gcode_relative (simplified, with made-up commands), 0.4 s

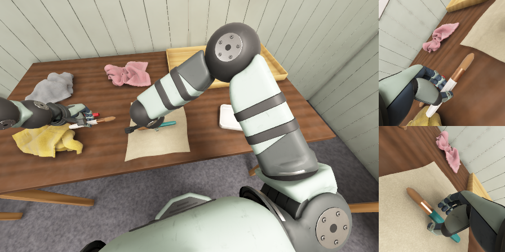R 485 14 17, 0 1 -100, 99 -11 0, 40, tips 13 13 104, 18 65 105, 3 66 105, -11 66 102. L 531 256 74, 0 0 -100, -99 16 0, 12, tips 13 -26 105, 17 -51 105, 4 -50 105, -10 -48 102. Base. Head -18 57. Camera 121 -19 522, 52 -17 -84, -30 -95 0

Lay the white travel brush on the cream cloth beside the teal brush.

T1 G91 G1 X0.5 Y-6.5 Z35.3 A0.0 B0.0 C0.0 S43.2
T1 M100 (index) -0.1 1.4 0.0
T2 G91 G1 X0.0 Y0.0 Z0.0 A0.0 B0.0 C0.0 S0.0
